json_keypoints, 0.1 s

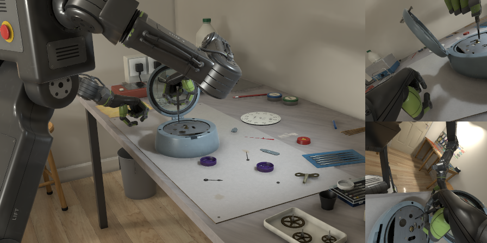R 418 -124 134, -2 8 -100, -33 94 8, 0, tips 17 36 106, 20 53 108, 6 45 63, -10 43 56, -22 42 51. L 450 78 26, 22 -29 -93, -91 29 -31, 3, tips 17 -34 107, 18 -60 107, 6 -43 74, -10 -40 66, -21 -39 59. Base. Camera -620 -997 554, 73 60 -33, 62 -78 -4
{"right": {"points": [420.9, -133.0, 253.6, 421.6, -133.1, 133.2, 414.9, -114.3, 134.8], "thumb": [17.4, 35.7, 105.7], "index": [19.9, 53.0, 108.4], "middle": [6.2, 44.6, 62.6], "ring": [-10.1, 43.2, 55.8], "little": [-21.9, 41.8, 50.5]}, "left": {"points": [423.1, 112.8, 137.3, 439.6, 81.1, 22.2, 460.1, 74.5, 29.2], "thumb": [17.4, -33.9, 106.6], "index": [18.3, -59.6, 107.4], "middle": [6.1, -43.4, 74.2], "ring": [-10.0, -40.2, 66.2], "little": [-21.4, -39.3, 59.4]}, "base": [0.0, 0.0, 0.000]}

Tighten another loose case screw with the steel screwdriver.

{"right": {"points": [419.3, -108.7, 254.2, 420.5, -108.7, 133.8, 408.0, -92.7, 135.4], "thumb": [18.9, 47.3, 99.4], "index": [21.2, 40.6, 100.0], "middle": [6.2, 44.6, 62.5], "ring": [-10.2, 43.5, 55.7], "little": [-21.5, 41.8, 50.5]}, "left": {"points": [423.1, 112.8, 137.2, 439.5, 81.1, 22.1, 460.2, 74.5, 29.2], "thumb": [17.3, -33.7, 106.7], "index": [18.2, -59.8, 107.5], "middle": [6.0, -43.3, 73.4], "little": [-21.1, -39.3, 59.5]}, "base": [0.0, 0.1, 0.000]}
